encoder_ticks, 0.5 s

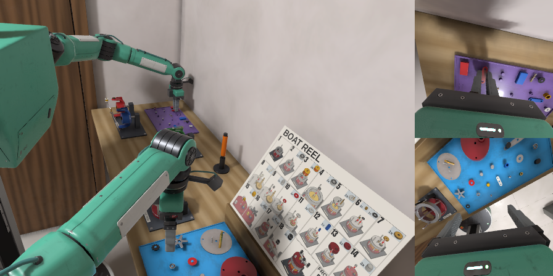R joints 69 54 -69 116 -100 98 -121, 517 -256 999, 0 0 -100, 0 -100 0, 110. L joints 50 74 -69 60 90 -69 6, 502 750 826, 0 1 -100, 37 -93 -1, 11. Torso joints 682. Base. Camera 530 -764 1536, 9 86 -50, 100 -6 8
2833,2658,1257,3362,913,3165,671,110,2615,2891,1266,2726,3068,1259,2111,11,682,0,0,2048

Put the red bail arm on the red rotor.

2833,2659,1258,3363,914,3165,671,110,2620,2919,1273,2766,3067,1243,2127,0,682,0,0,2048
